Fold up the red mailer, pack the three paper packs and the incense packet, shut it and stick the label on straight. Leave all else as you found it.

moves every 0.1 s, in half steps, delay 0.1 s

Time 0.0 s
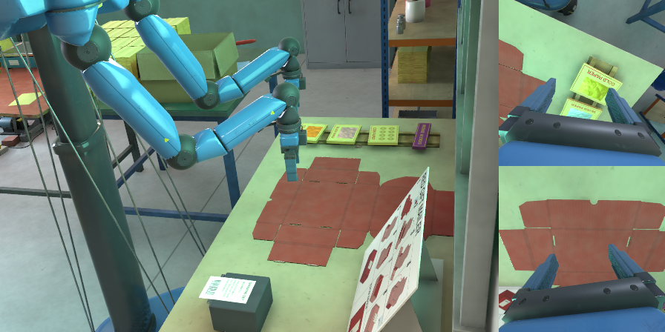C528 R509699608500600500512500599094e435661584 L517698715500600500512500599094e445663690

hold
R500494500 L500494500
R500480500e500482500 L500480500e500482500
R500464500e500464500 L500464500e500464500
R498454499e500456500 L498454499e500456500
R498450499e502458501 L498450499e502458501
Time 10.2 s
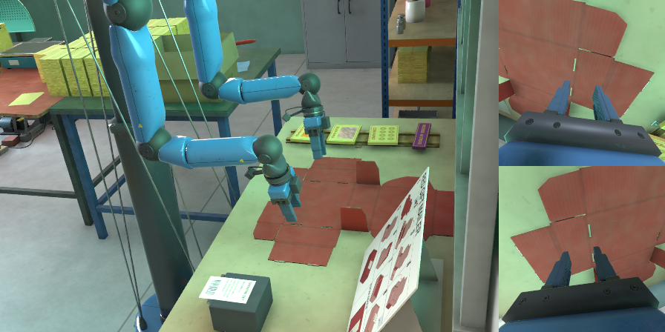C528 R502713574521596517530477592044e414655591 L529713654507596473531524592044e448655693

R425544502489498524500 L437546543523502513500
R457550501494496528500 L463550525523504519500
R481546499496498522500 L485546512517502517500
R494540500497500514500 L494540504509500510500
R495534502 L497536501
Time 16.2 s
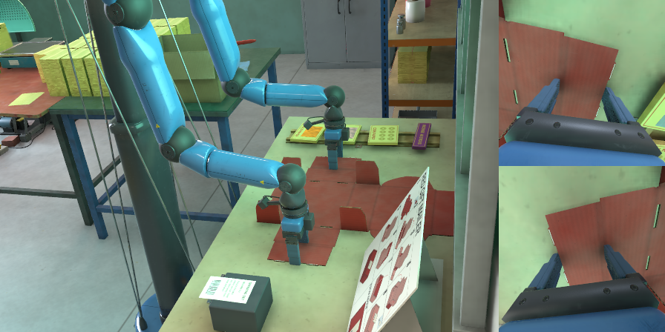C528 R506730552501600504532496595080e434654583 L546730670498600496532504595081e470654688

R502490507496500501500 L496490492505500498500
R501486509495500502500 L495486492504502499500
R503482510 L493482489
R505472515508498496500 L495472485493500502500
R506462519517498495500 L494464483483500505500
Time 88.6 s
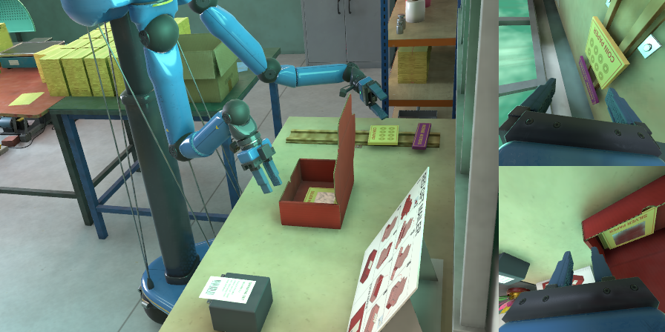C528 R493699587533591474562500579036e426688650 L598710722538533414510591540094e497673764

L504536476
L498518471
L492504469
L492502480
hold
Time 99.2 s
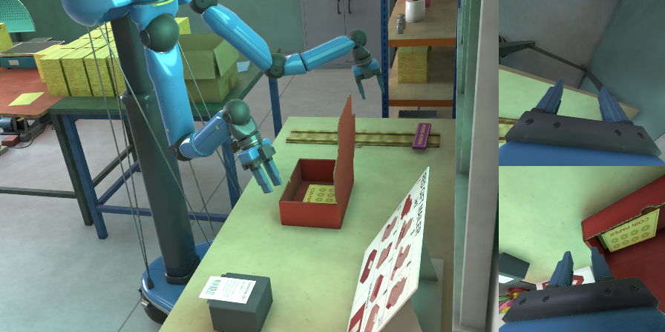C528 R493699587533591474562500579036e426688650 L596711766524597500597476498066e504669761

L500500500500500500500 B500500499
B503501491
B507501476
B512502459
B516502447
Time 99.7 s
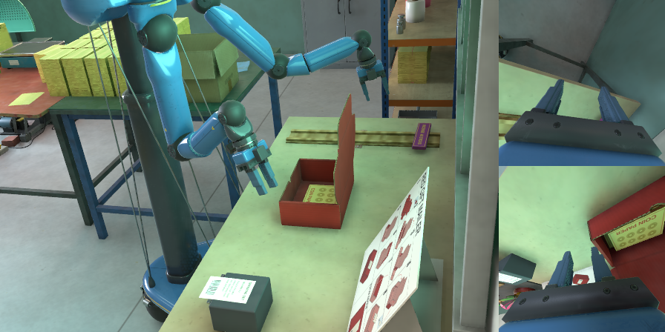C528 R488699584532591472566501576036e425688650 L601711757524597498597476493066e507669758

B519502439
B519501436
B518502438
B516502447
B512502459
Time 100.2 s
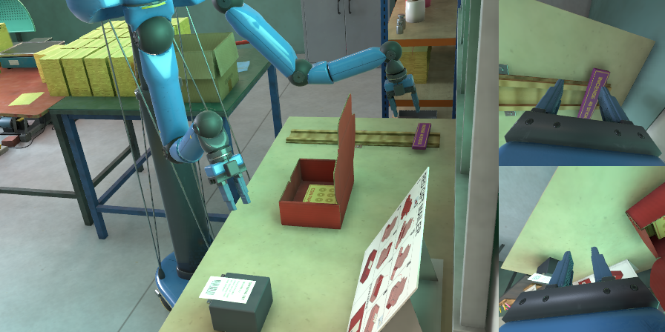C528 R468699568524591466581500558036e421688647 L617712711523597493593476470066e525669735

B507501475
hold
hold
L510518497504500512500 B500500500
L523538489508498524500
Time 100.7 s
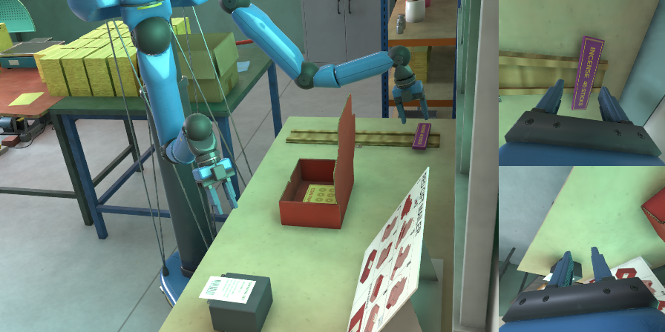C528 R461699565522591464585500553036e419688647 L619712698521597492591478465066e531669725

L524542486507498522496
L516540491504498512500
L508536496502498507500
L502534501501500503500
L499524502
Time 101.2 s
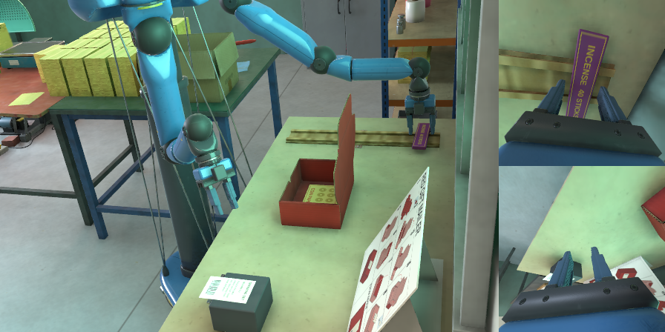C528 R462699565522591464585500553036e419689647 L624724695506600497594493465062e544655720

L500512500
hold
L500500500
L498500499500500500460
L499498502500500500460
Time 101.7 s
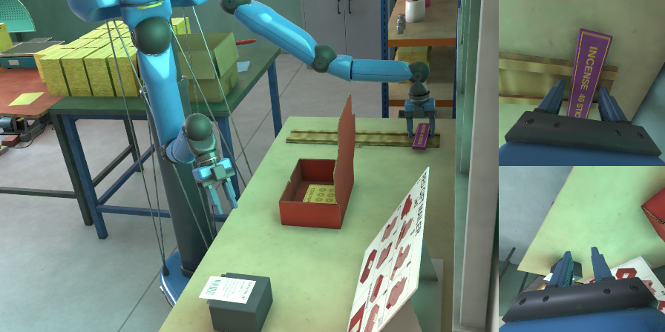C528 R462699565522591464585500553036e419688647 L624726696506600497593493465062e545653720

L500498500500500500460
L500498500
L500500500500500500460
L500500500500500500490
L497486501500500500490
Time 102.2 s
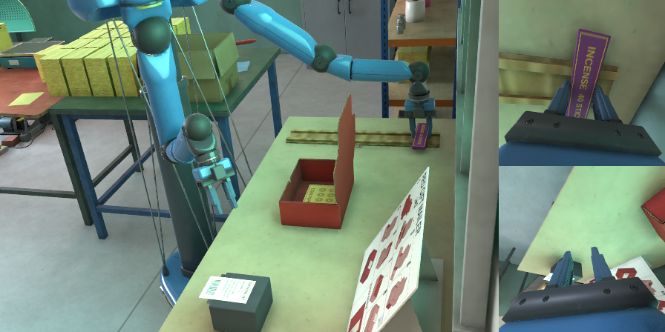C528 R461699565522591464585500553036e419688647 L624726696507600497593493465044e545653720

L496464501500500500490
L490446505499500497500
L478438509496500492500
L473442509496500488500
L480464508
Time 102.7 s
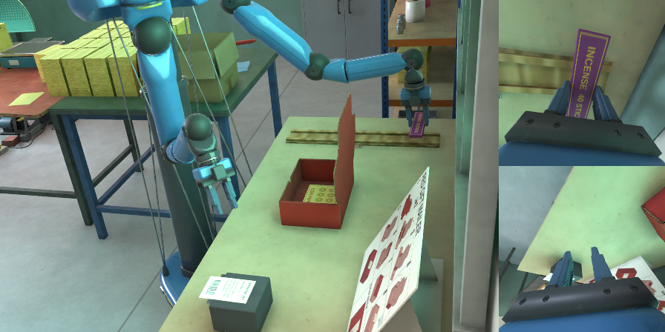C528 R462699565522591464585500553036e419688647 L621714697511599496593488465044e539660722

hold
hold
hold
hold
L500498500
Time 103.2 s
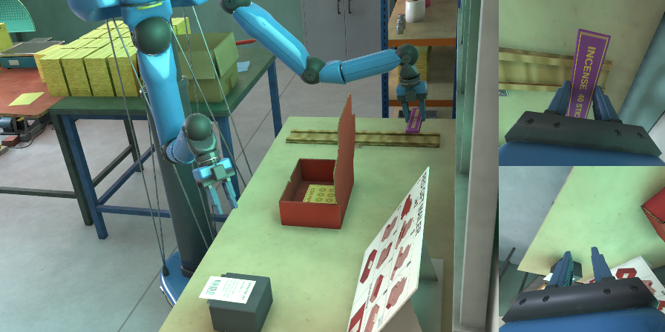C528 R462699565522591464585500553036e419688647 L619711697513599495593486465044e536664723

L480494497498498495500
L443490492494498487500
L417488489494498483500
L400484487495498479500
L390482486494496476500
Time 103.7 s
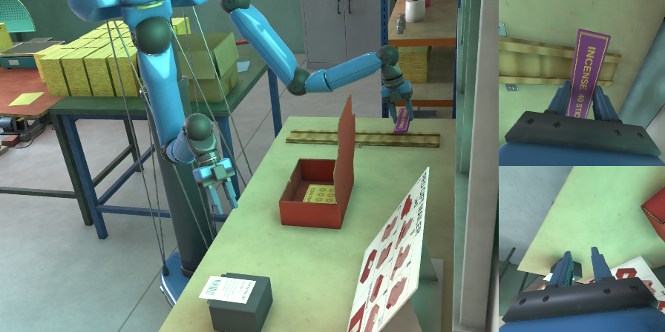C528 R462699565522591464585501553036e419689647 L606709696524597492591475467044e523674725

L385482483491496478500
L385482483491498478500
L385484482491498478500
L386486480492496480500
L383492476496498488500
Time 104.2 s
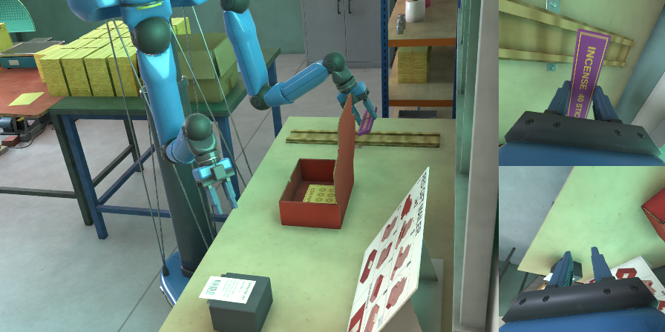C528 R461699565522591464585500553036e419688647 L574704691545588486584453473044e489687734

L383496470
L387500461
L393502448
L417500423501500504500
L443500398502500507500
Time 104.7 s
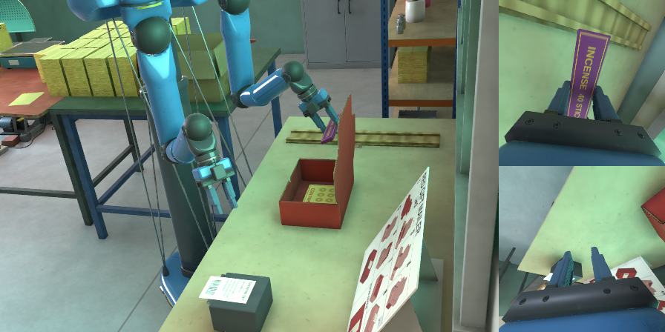C528 R461699565522591464585500553036e419688647 L544703680548586485582450474044e472688745

L461500386502500507500
L469500380500502506500
L472498379500502506500
L471498381500500506500
L472498379501500504500
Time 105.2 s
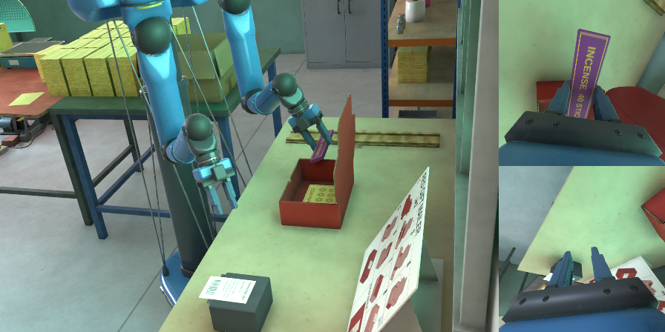C528 R462699565522591464585501553036e419688647 L534703648544589487585454474044e482687726

L473498382502502505500
L475504382501502509500
L477514387502500513500
L486534416504500523500
L494550451508502531500
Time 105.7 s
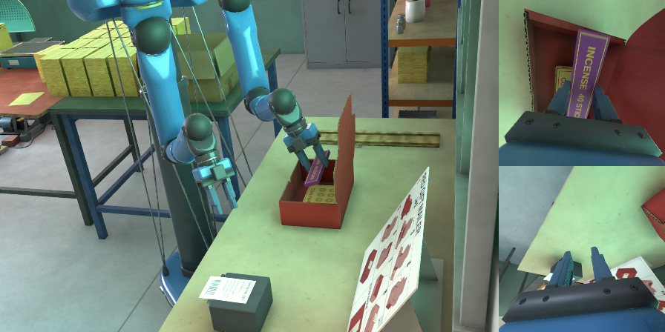C528 R461699565522591464585500553036e419688647 L527705617535593489589463473044e487678699

L502552477507502528500
L505544491504500523500
L504538495505500517500
L503534497504500512517
L503520499502500507500
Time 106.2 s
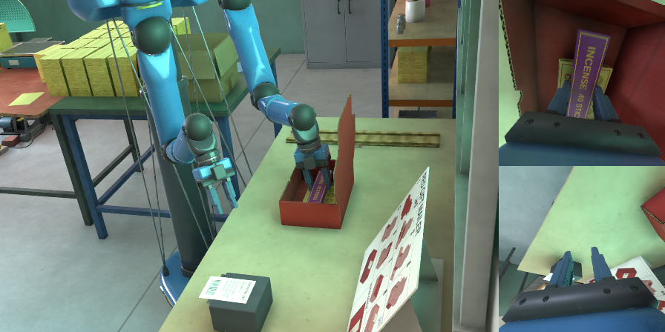C528 R462699565522591464585500553036e419688647 L527718612514599496594485471044e493671690

hold
hold
hold
hold
L499498502
L496476505
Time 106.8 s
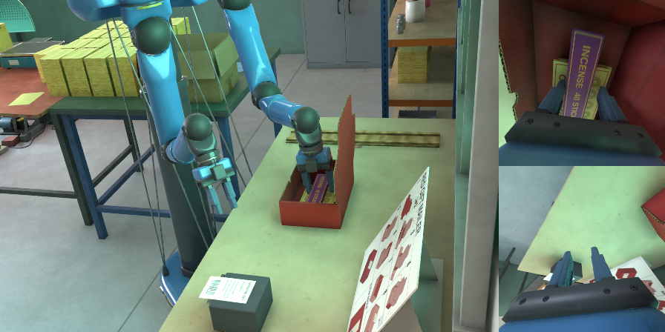C528 R461699565522591464585500553036e419688647 L528720612512599496595487471061e494670689

L495450509
L497444514497500490500
L499452521494500476500
L499456525490500469500
L500454530489500466500
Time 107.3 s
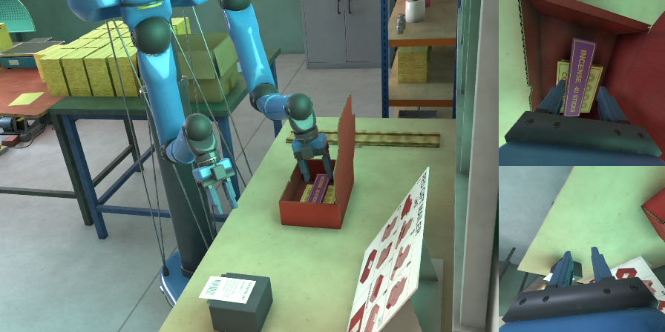C528 R462699565522591464585500553036e419688647 L527709615521598493593478471061e492673692

L499452532492500465500
L500454530491500467500
L499472519493500478500
L500490506
hold
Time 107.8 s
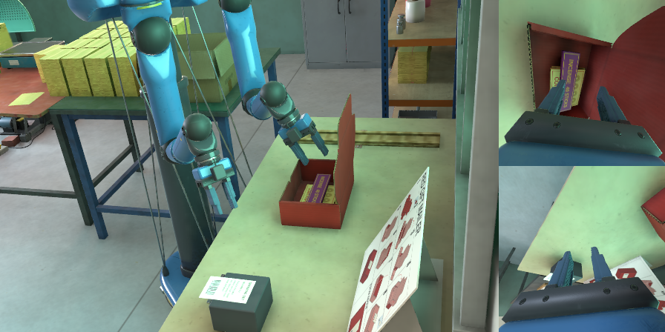C528 R461699565522591464585500553036e419688647 L527697623547587484583450474061e484680703

hold
hold
hold
hold
L500502500
hold
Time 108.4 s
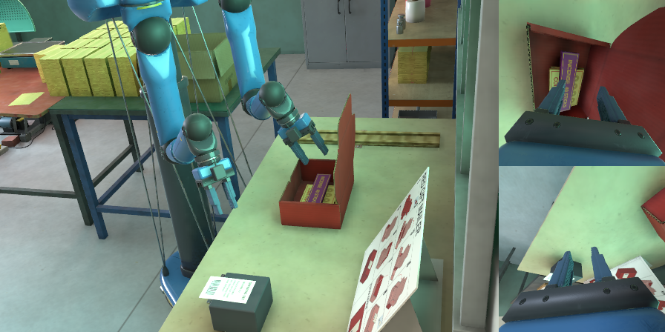C528 R461699565522591464585500553036e419688647 L527697623548587485583450474061e484680703

hold
hold
B499499500
B497494501
B494487503
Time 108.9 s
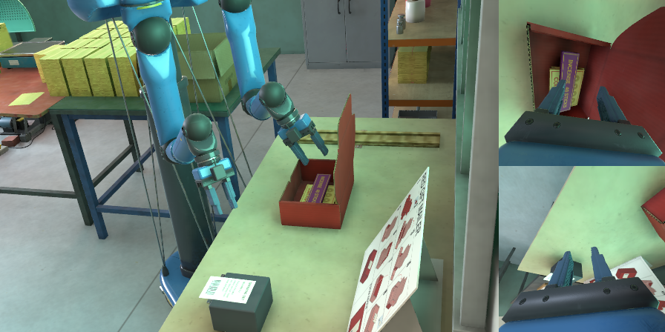C528 R461699565522591464585501553036e419688647 L527698622547587485583450474061e484680703

B491480505
B488474507
B486469508
B484465509
B483462510
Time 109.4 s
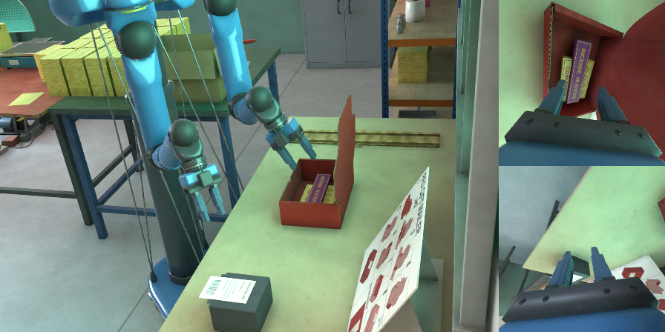C528 R452699557523591465583500555036e409688639 L516698616548587486583450476061e473680697

B482459510
B481458510
B481459510
B482461510
B484464509
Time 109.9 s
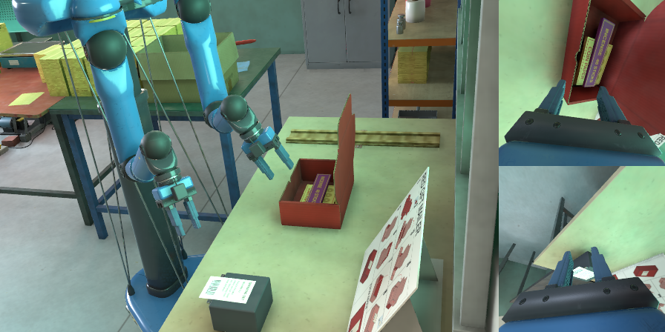C528 R437699544524591466581500558036e392688625 L498698606549587488584450480061e453680685

B485468508
B488473507
B490479506
B493486504
L501500503500500500500 B496492502
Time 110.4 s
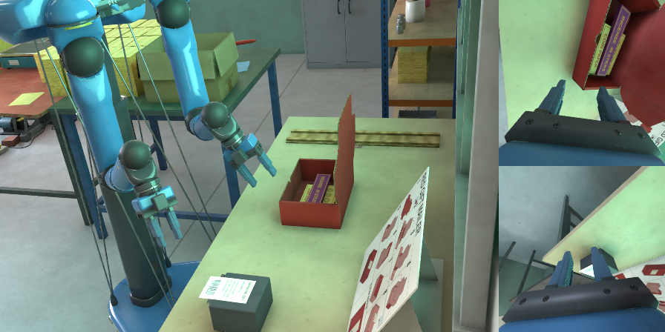C528 R427699535525591467579500561036e379688614 L487698599549587489585450482061e438680675

L503500503
hold
hold
hold
hold
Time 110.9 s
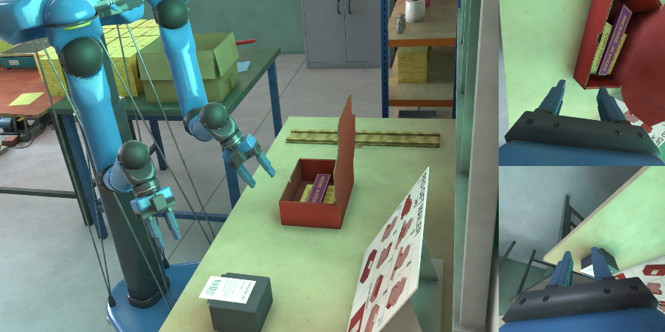C528 R427699535525591466579501561036e377688612 L487698598549587489585450482061e436680674

R550496514501478492530 L519494537483486506506
R604490530501456485500 L541488575467470514500
R624486539500448483500 L550488591462466516500
R626486540500446483500 L553488589462466516500
R620488538500446483500 L551486587462466516500
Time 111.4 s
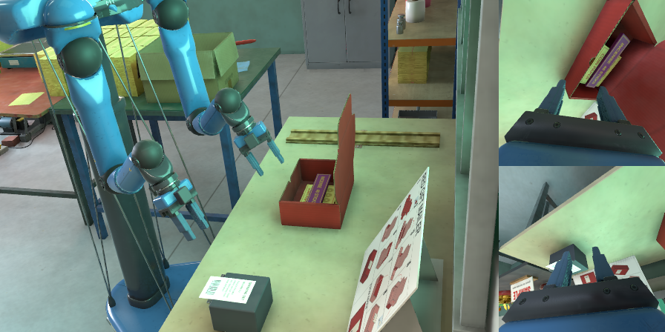C528 R448697541543587478556493583047e380688609 L495695614544587478590458512064e437684685

R619488535501448481500 L548484585463468514500
R619486537501448481500 L546484585463468514500
R616484538501446481500 L549486586463466514500
R610484536501446481500 L552486585465466515500
R604482531501446481500 L553484583462466516500
